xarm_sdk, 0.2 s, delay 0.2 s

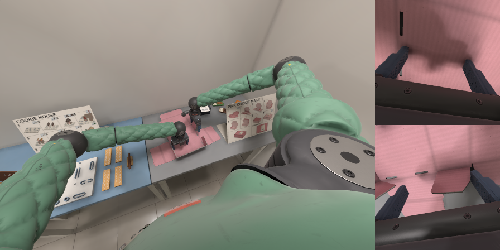R 642 -398 65, -14 1 -99, 99 -7 -14, 110. L 567 -226 15, 0 0 -100, -8 -100 0, 96. Base. Head -29 50. Camera 129 -42 828, 56 -31 -77, -49 -87 0
right.set_servo_cartesian([642.0, -397.6, 65.3, -172.1, 0.1, 86.2])
right.set_gripper_position(850)
left.set_servo_cartesian([566.9, -225.8, 14.7, 180.0, 0.1, -4.3])
left.set_gripper_position(744)
base.move(0.0, 0.0, 0.0)
head.move(-29.0, 50.1)

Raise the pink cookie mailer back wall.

right.set_servo_cartesian([603.8, -395.4, 87.4, -171.9, 0.1, 86.0])
left.set_servo_cartesian([566.6, -225.0, -1.6, 180.0, 0.0, -4.4])
left.set_gripper_position(745)
